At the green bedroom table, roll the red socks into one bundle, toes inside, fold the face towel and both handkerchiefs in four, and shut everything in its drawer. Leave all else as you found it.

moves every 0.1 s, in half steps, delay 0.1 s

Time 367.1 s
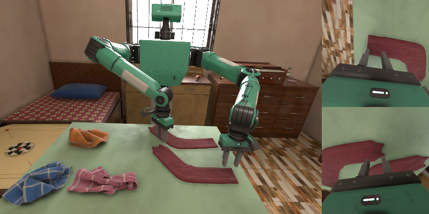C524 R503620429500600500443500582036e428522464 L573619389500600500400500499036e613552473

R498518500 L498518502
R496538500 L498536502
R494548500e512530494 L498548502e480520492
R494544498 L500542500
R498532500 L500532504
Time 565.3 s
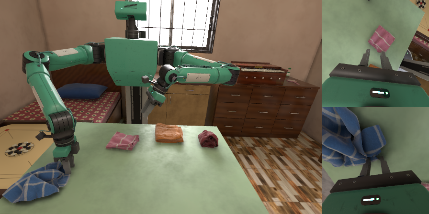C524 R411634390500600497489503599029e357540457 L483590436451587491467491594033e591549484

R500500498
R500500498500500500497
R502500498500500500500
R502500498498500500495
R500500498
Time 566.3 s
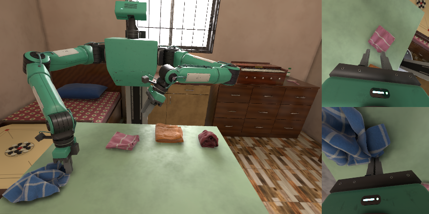C524 R411634388500600494488506599002e358540457 L483590436451587491467491594033e591549484

R498498500
R498498500498500500500
hold
R500500502500500500500
hold
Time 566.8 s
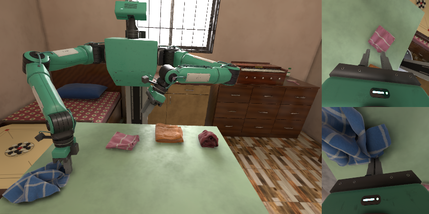C524 R411634388500600494489507599002e358540457 L483590436451587491467491594033e591549484

hold
R502486502
R504474502e506484496
R506464502
R508460502
R508452500502500498500
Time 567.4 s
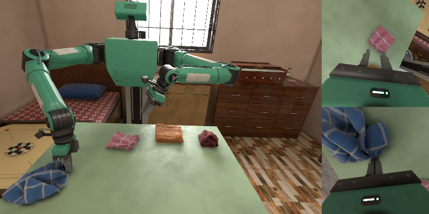C524 R412629388501600494489507599002e358536457 L483590436451587491467491594033e591549484

R512444498504502494500
R516438498504502492500
R518436500504502494500
R518434498504502494500
R518432498506502492500
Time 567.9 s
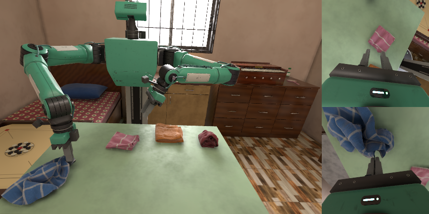C524 R416614387505600497490504599002e357530458 L483590436451587491467491594033e591549484

R518434500506502492500
R520432500504502494500
R522432500502502494500
R524430500502502494500
R526430502502504494500e518470498
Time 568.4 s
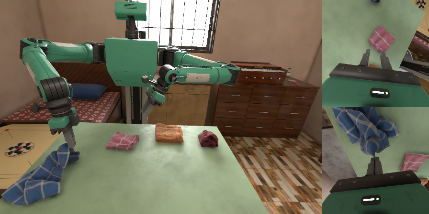C524 R422595386512599500492501600002e359524458 L483590436451587491467491594033e591549484

R528430502500504494500
R528430504500502494500
R528430504500502492500
R526428502500502492500
R526430502500502494500
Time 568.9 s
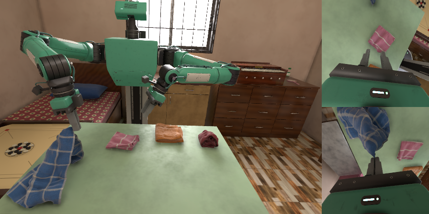C524 R430577386518598500495501600002e362516458 L483590436451587491467491594033e591549484

R526430502500502494500
R528430504502502494500
R528428504502502492500
R528428504500502494500
R526430504500502494500
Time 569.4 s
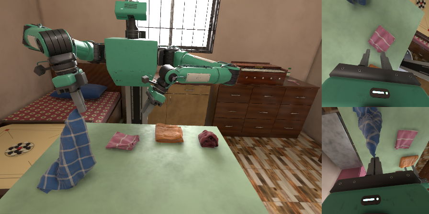C524 R436561386523597501497500600002e366510459 L483590436451587491467491594033e591549484

R528428504500502494500e532474500
R526428502500502492500e532472502
R526430502500502492500
R526430504500502494500
R524434504500502494500
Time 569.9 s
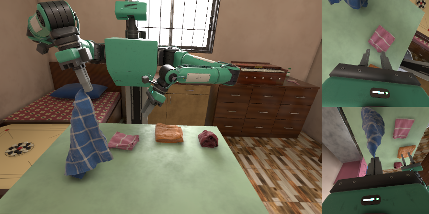C524 R444543386529596501498500600002e373503460 L483590436451587491467491594033e591549484

R516458504
R504484502
hold
hold
hold
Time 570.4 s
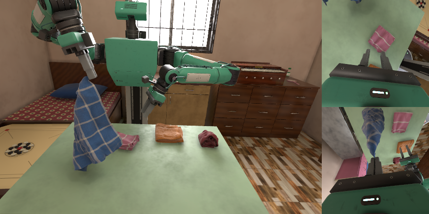C524 R447535386531595500499500600002e376501460 L483590436451587491467491594033e591549484

hold
hold
hold
hold
hold
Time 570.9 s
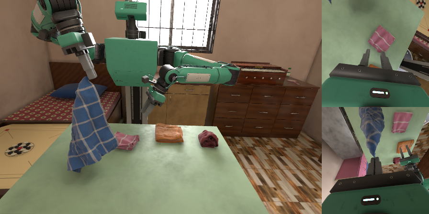C524 R447535386531595500499500600002e376501460 L483590436451587491467491594033e591549484

hold
hold
hold
hold
hold
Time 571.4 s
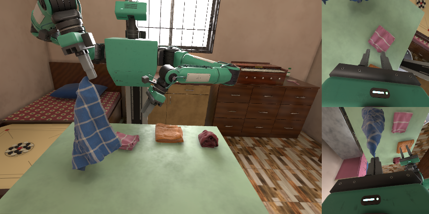C524 R447535386531595500499500600002e376501460 L483590436451587491467491594033e591549484

hold
hold
hold
hold
hold
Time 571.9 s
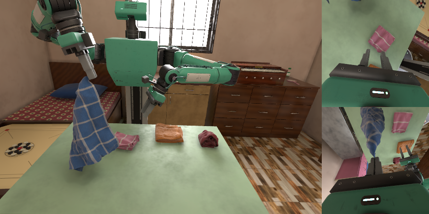C524 R447535386531595500499500600002e376501460 L483590436451587491467491594033e591549484

hold
hold
hold
hold
hold
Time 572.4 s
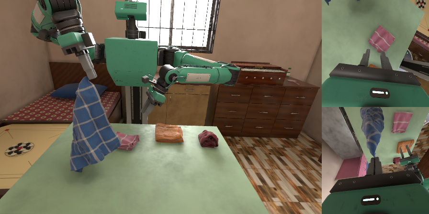C524 R447535386531595500499500600002e376501460 L483590436451587491467491594033e591549484

hold
hold
hold
hold
hold
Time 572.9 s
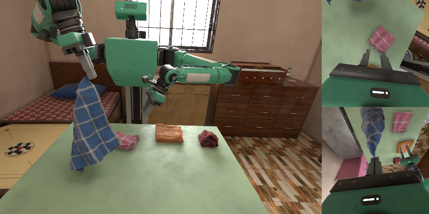C524 R447535386531595500499500600002e376501460 L483590436451587491467491594033e591549484

hold
hold
hold
hold
hold
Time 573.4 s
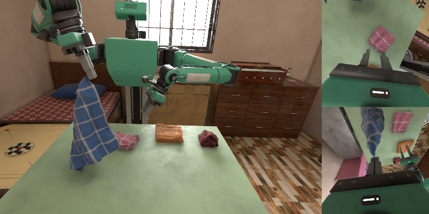C524 R447535386531595500499500600002e376501460 L483590436451587491467491594033e591549484

hold
L498500474496504510503
L498500446492506520504
L500502432492506524500
L500500434492506524500
L498500434490506524500
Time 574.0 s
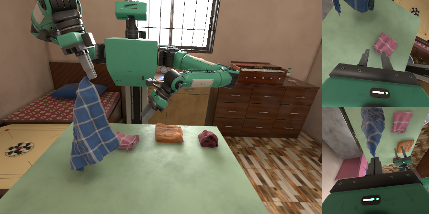C524 R447535386531595500499500600002e376501460 L483591423438577490473491596037e591555485

L498498436490506524503
L496500436490506524500e480530488
L494500438492506524500
L488498440492506524500
L484500444492506524500
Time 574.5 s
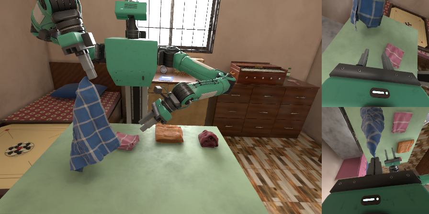C524 R447535386531595500499500600002e376501460 L482591406421561489481493598040e586563482

L480498446490506524500
L478498446490506524500
L476498448490506524500
L474498448492506524500
L476498448492506524500e438532470
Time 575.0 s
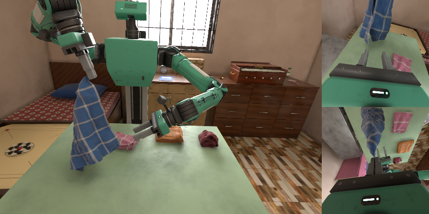C524 R447535386531595500499500600002e376501460 L476591390408539490489498599040e574575477

L478498452492506522500
L486498470494502514500
hold
hold
hold
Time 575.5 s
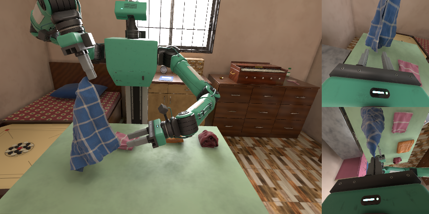C524 R447535386531595500499500600002e376501460 L474591384405531491490500600040e566578473

hold
hold
L498498502
L496498502
hold
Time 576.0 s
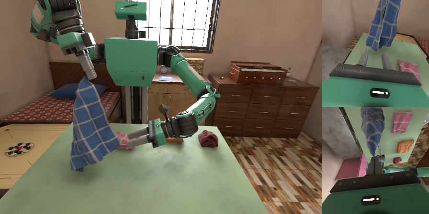C524 R446535386531595500499500600002e376501460 L473591384405531491490500600040e566578473

hold
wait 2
L482504504
L464510504
L454514504
L456512502
